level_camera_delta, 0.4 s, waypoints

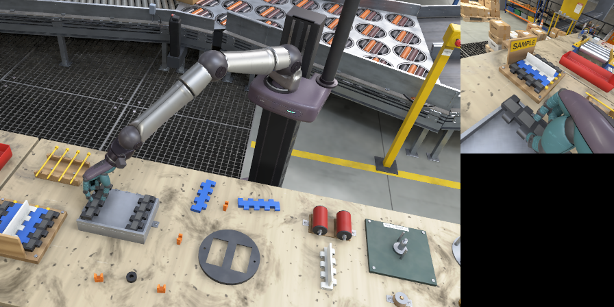R -319 1086 887, 3 95 -32, -99 -2 -16, 10, tips 15 29 124, 16 64 126, 6 45 63, -10 43 56, -22 42 51. Base. Camera 1163, 8 68 73, 99 -11 0

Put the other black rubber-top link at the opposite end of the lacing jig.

R500503503501501499490t502512497i502488497m500500500r500500500l500500500 B500500500
